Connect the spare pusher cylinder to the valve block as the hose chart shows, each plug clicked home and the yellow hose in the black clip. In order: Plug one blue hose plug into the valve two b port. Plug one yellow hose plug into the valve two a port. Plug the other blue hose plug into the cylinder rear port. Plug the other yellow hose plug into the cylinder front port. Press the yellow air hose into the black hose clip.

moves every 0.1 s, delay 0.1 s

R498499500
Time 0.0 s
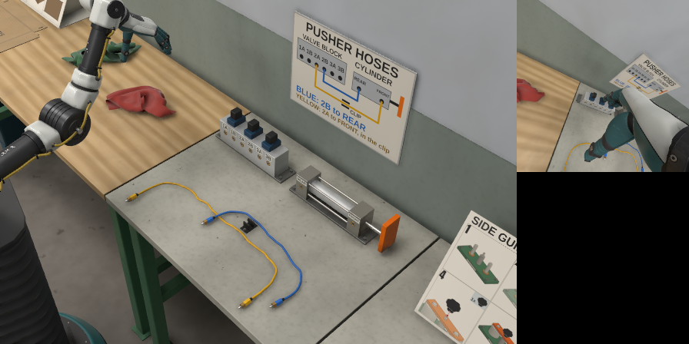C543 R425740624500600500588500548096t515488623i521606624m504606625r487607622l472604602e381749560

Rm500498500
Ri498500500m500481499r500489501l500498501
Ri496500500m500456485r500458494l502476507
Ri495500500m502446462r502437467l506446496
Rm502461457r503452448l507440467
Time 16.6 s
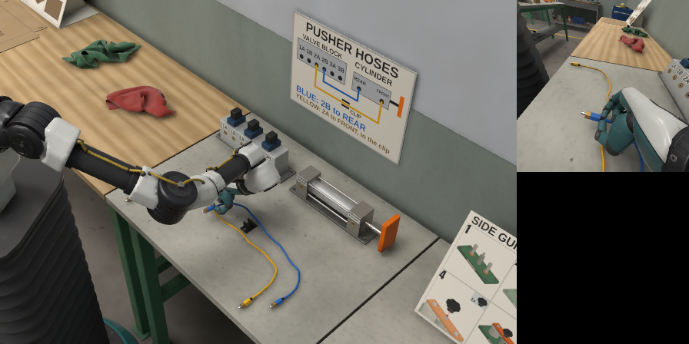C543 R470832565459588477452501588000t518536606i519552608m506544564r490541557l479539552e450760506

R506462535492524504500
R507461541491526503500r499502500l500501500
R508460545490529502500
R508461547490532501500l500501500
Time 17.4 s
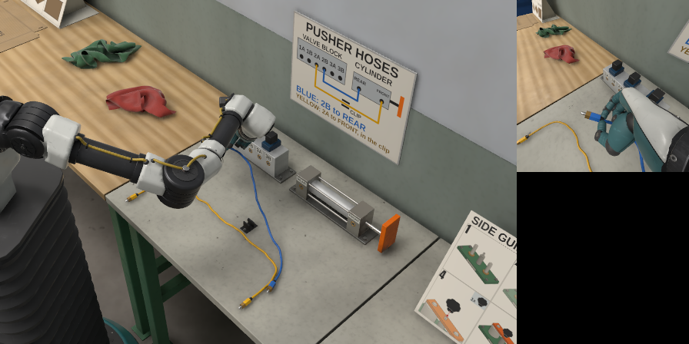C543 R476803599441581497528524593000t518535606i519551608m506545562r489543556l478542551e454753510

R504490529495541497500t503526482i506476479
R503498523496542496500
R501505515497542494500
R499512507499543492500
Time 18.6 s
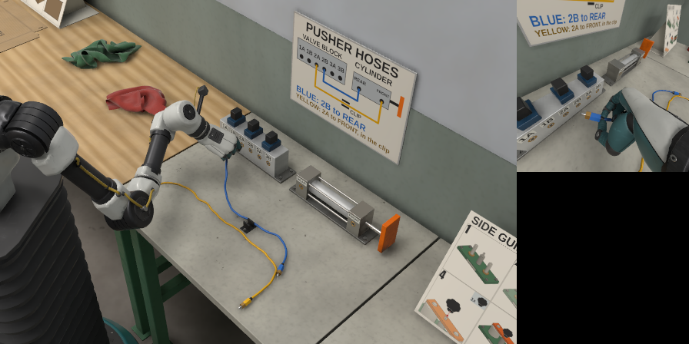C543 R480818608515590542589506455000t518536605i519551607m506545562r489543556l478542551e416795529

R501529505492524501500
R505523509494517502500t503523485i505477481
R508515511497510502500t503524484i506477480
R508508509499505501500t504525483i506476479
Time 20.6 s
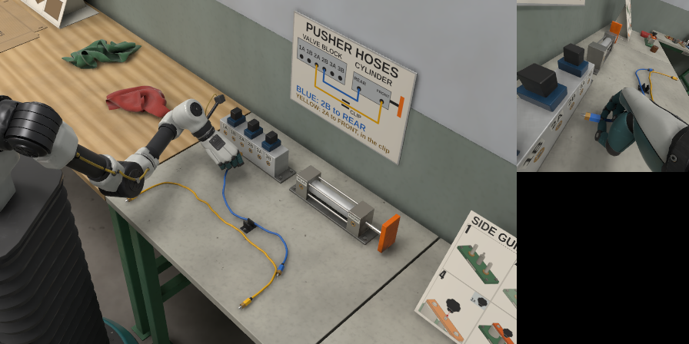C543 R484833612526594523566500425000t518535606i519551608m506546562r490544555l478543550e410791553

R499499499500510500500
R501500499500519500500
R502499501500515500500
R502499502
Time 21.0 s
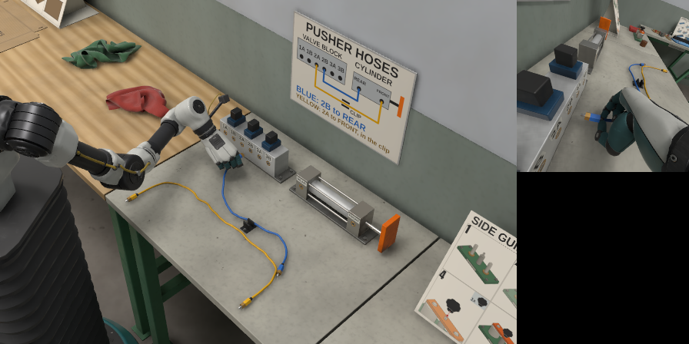C543 R485833612529594519553500415000t518535606i519551608m506546562r490544555l478543550e410788557

hold
hold
R499497499500500500500
hold
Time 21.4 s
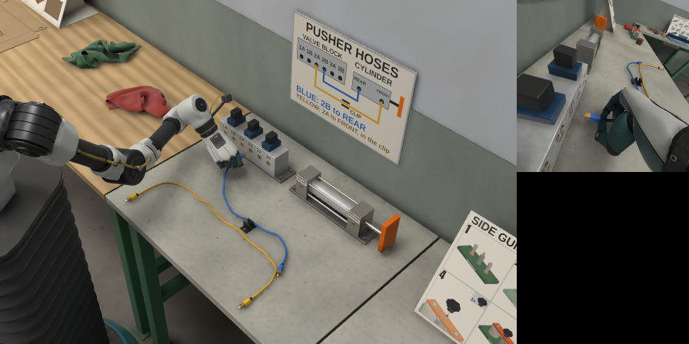C543 R486834612529594518552500414000t518535606i519551608m506546562r490544555l478543550e411786560

hold
hold
hold
R501498501
R503498503500501500500
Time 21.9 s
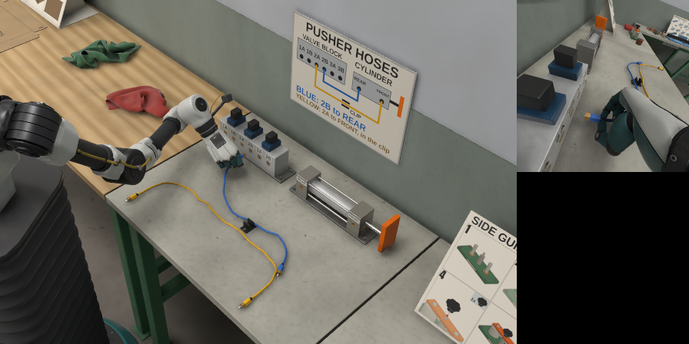C543 R486834612529594518552500414000t518535606i519551608m506546562r490544555l478543550e411786560

R504498504
R505498505
R504498504
R504497504
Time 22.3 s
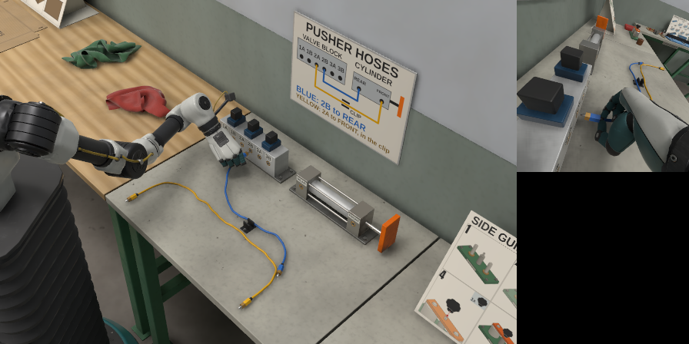C543 R488834614529594517551500414000t518535606i519551608m506546562r490544555l478543550e412784563

R503498503
R503497504
R503497505t502514493i503485490m500499501l500499501
R503496507t503517491i504483488
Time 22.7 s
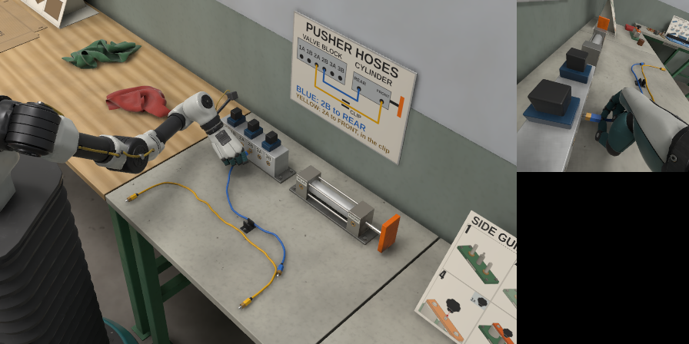C543 R490834615529594517551500414000t517535605i519551608m506546562r490544555l478542550e413781566

R504496508t503519489i504481485
R506496509t504521487i505479483
R507496509t505523485i506477480
R506495509t506522486i506476478
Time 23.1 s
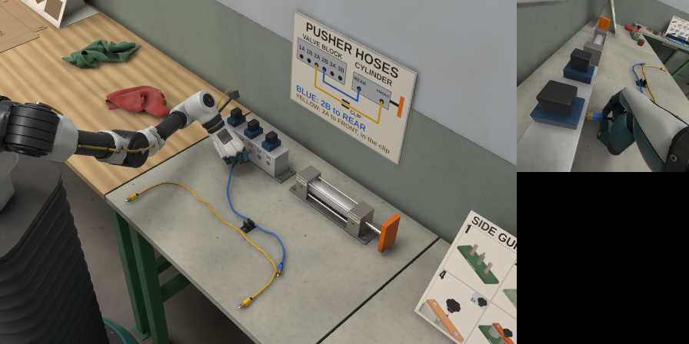C543 R491834617529594516550500414000t516541602i519551608m507545562r490544556l478542551e413778569

R506493509t505518490
Rt505518489i506476479
Rt506520486
hold
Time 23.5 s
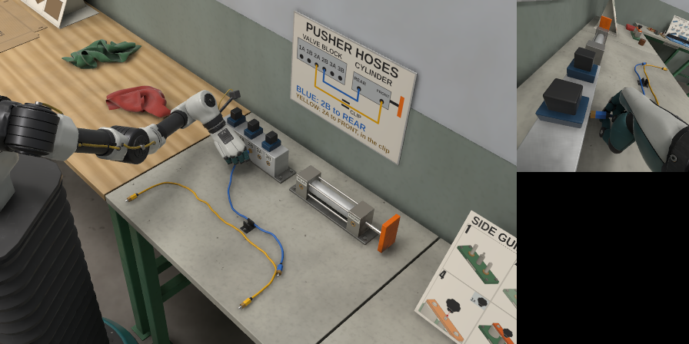C543 R491835618529594517551500414000t513544602i520545606m507545561r490544556l478542551e414777571

hold
R500495501t510517488
R497497498
R497498498t510517488
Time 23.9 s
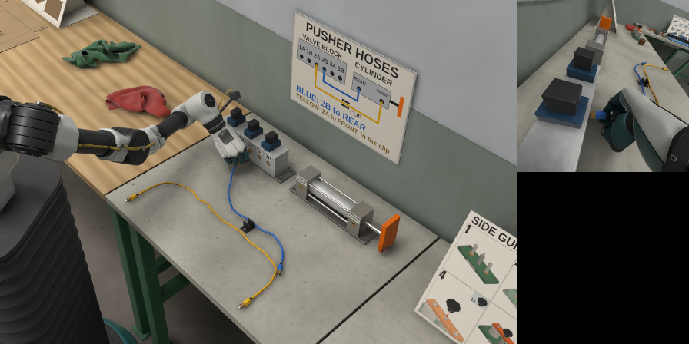C543 R491835617529594517551500414000t512547601i520544605m507545561r490544556l478542551e414777570

hold
Ri505483482
R498495499
hold
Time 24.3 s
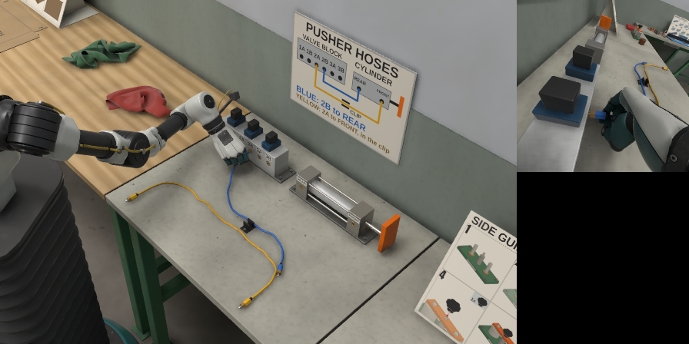C543 R491835617529594517551500414000t512547602i521543605m507545561r490544556l478542551e413779569

hold
hold
hold
hold
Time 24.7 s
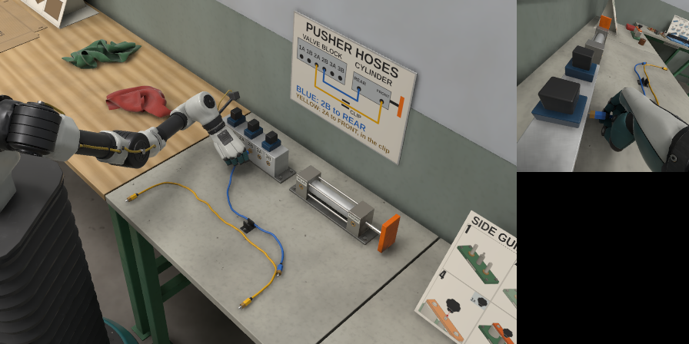C543 R491835617529594517551500414000t512547602i521543605m507545561r490544556l478542551e413779569

hold
hold
hold
hold
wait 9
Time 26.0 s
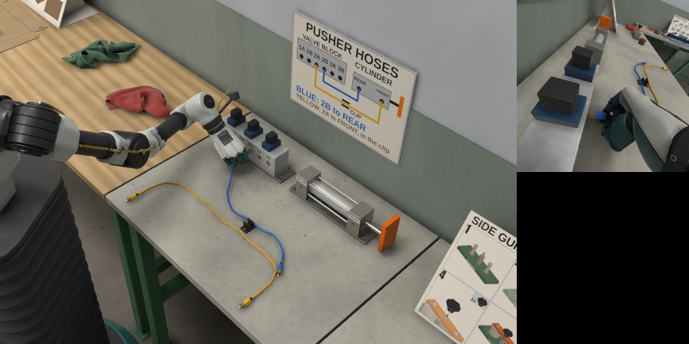C543 R491835617529594517551500414000t512547602i521543605m507545561r490544556l478542551e413779568

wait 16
Rt509513491i504487486r500499501l501500501
Rt506501499i501500496m500499505r500496503
Rt503489504i498514501m500500508r500497508l501498504
Rt503487505i498517502m500499509r500498509l501498507
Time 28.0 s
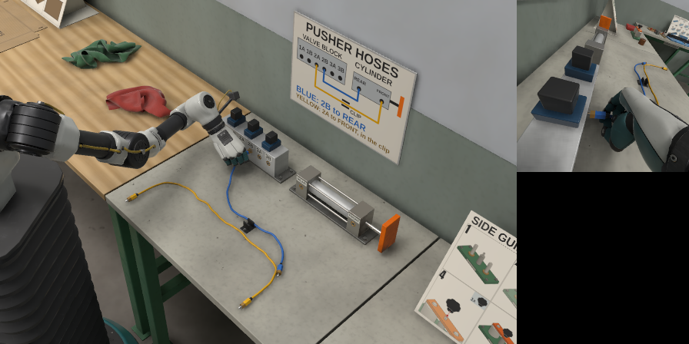C543 R491835617529594517551500414000t511546602i520546606m507544563r490541558l478541552e413779569

Ri498514502m500500508
Rt504494501i499507499m499500505r500500502
Rm499500506r500500501l500500502
Rm499501506
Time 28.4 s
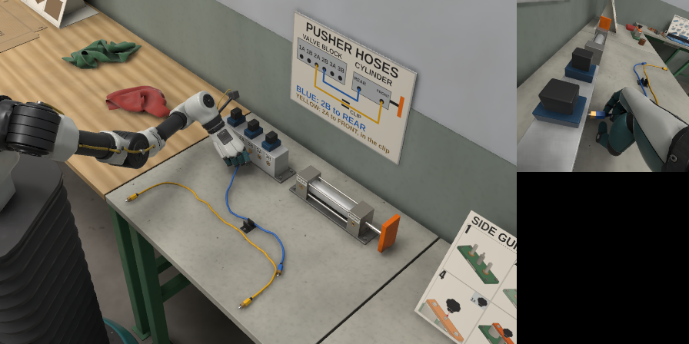C543 R491834617529594517551500414005t516533606i518563608m506544572r490540566l479539558e413779568

Rt501500500i500499499m500500506
Ri501497499
Ri501496498
Ri501495498
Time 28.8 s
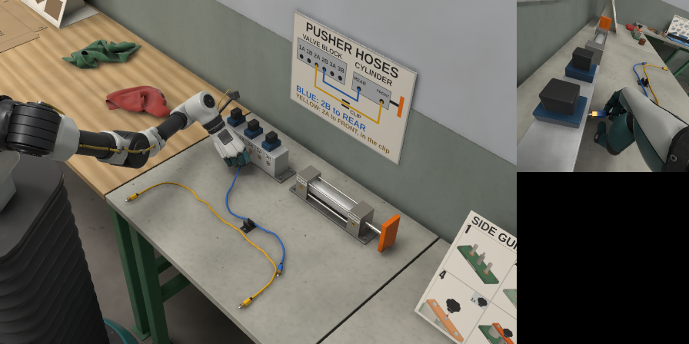C543 R491835617529594517551500414006t517533606i518565609m506543578r490540566l479539560e413779569

Ri500494498
R498498499500498500500t500503500i500498499m500501498
R498497498500494499500i500499499m500501497
R499497497500490499500i500500499
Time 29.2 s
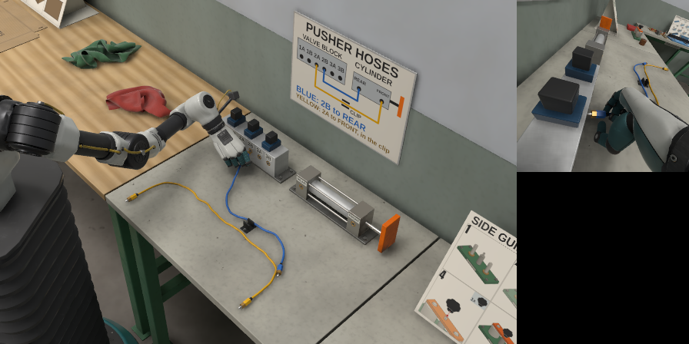C543 R491835617529594518552500415004t518534606i517564608m506543576r490540566l479539560e413779568

R499497496500486500500
R499497496500485500500t500501500
R499497496500485500500
R499497497500488500500t500498499i500497499m500500499r500500499
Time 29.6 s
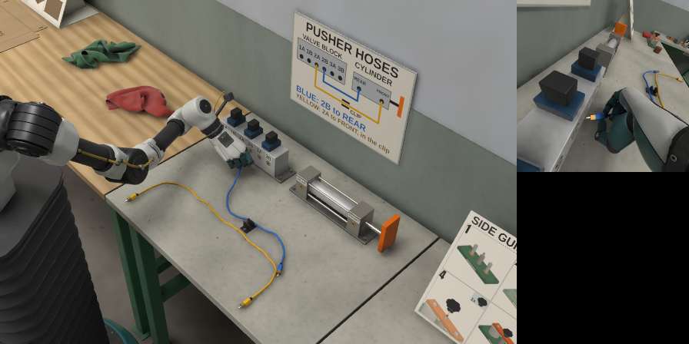C543 R490834616525594523568500426003t517536606i517565608m506544574r490540566l479539560e413785560

R499498498t501501498i501495498m500500497r500501498l500500498
Rt501504497i501493497m500500497r500500497
Rt501506497i501493497m500500497r500500497l501500497
Rt500504499i500496499m500500497r500500497
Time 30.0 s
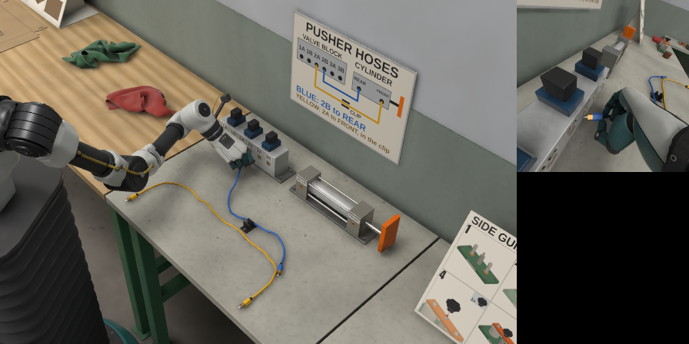C543 R490834616523594525573500432000t518537605i518560606m506544571r490540564l478539558e413788555

Rt500501500i500499501m500500497r500500497l501501498
Rt500501500m500500497r500500497l500500498
Rm500500497r500500497l500500498
Rt500502499i500498499m500500497l500500498
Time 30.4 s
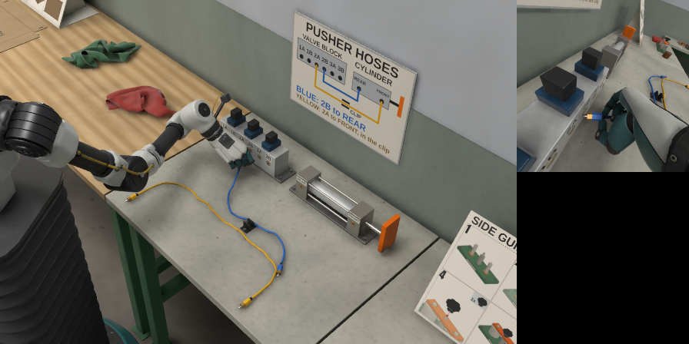C543 R490834616523594525573500432000t517537605i518560607m506544567r490540560l479540555e413788555

Rm500501498r500501498l500501498
R496498497500501500500t501504498i501496498m500501498
R493497494500503500500l500501499
R490497493500508500500m500500498r500501499l500501499
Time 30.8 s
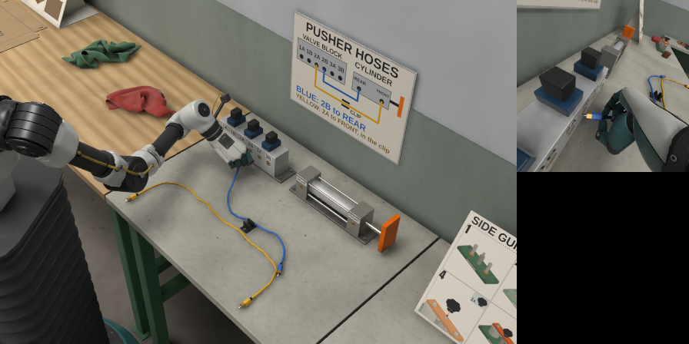C543 R490834615523594525573500431000t517538605i519558606m506545564r490541558l478541553e413788555

R490497494500513500500t501504499l500501499
R491496497500516500500i500497499r500501499
R492496498500517500500r500501499l500500499
R494496499500513500500t501504498i501496499
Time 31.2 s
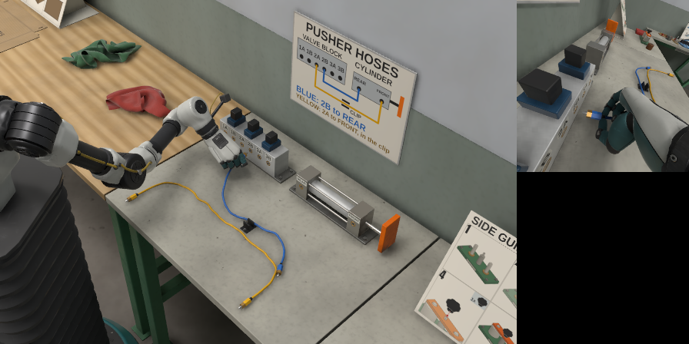C543 R486833613528594520559500419000t518539605i519558606m506545563r490542557l478542552e411788558

R497497498500507500500t501505498r499501499
R498498498i501495498
R499498498500501500500t501506497
R499498499i501494498
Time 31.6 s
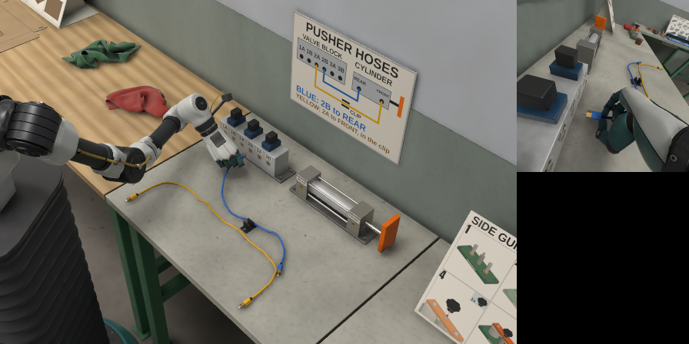C543 R485833613529594517551500414000t518539605i519558607m506545563r490543556l478542551e411786561

Rt501506497
Rt501507497m500501500
hold
Ri500494497
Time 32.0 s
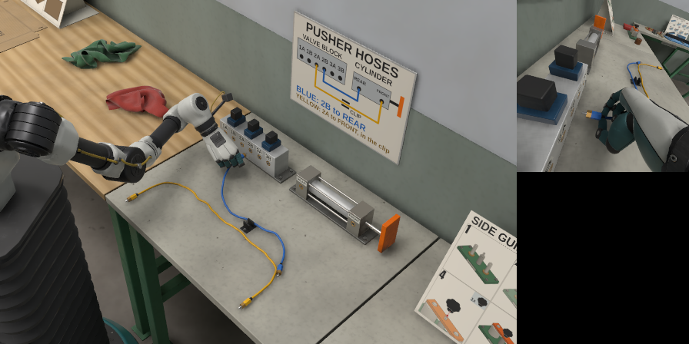C543 R486833613529594517550500414000t518539606i519557607m506545563r489543556l478542551e411785561

hold
Rt501507496
hold
R499498500t501508496i501493497
R500498503499501501500
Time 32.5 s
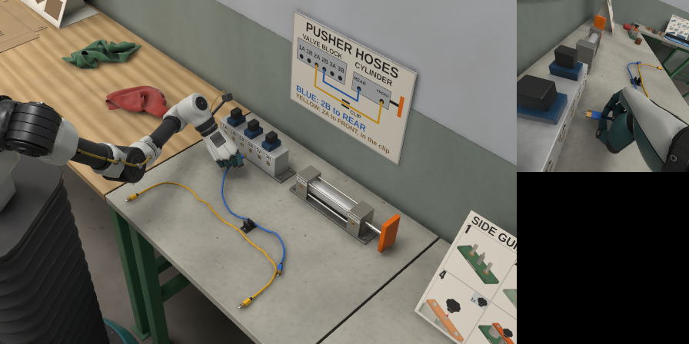C543 R486833613529594517551500414000t518539606i519557607m506545563r489543556l478542551e411785561

R501498505498502502500
R503498506498501502500
R504498505
R504498504
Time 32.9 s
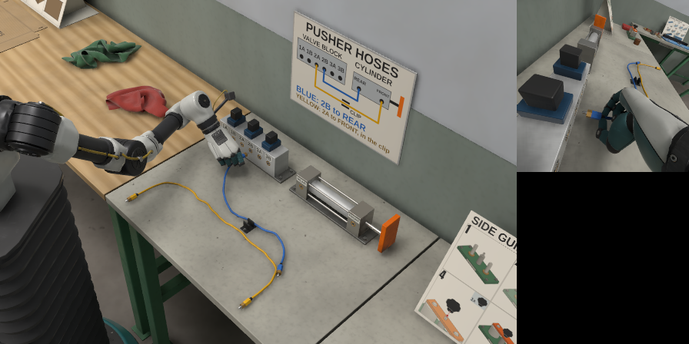C543 R486833615527595515549499413000t518539606i518557607m506545563r489543556l478542551e412782566

R503498503
R502497503
R502497504
R503497505
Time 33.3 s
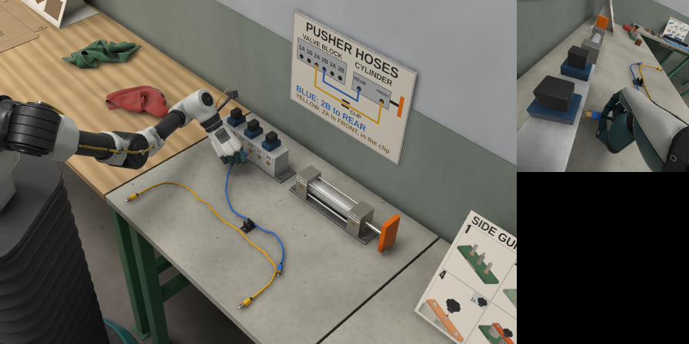C543 R488834616527595514549499413000t517539606i518557607m506545563r489543556l478542551e413779569

R504497506t502509495i502491495
R505496508t502510494i502490494
R505496508t503512494i502489494
R506496508t504512494i503488494
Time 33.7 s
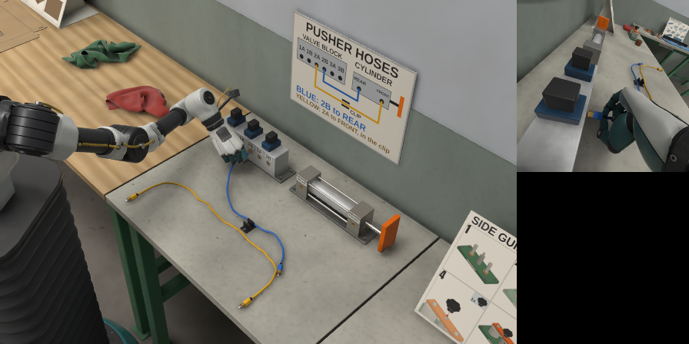C543 R489833618527595514549499413000t515540605i518558607m506545563r489543556l478542551e413776572

R506496508
Ri500486493
Ri494488494
hold
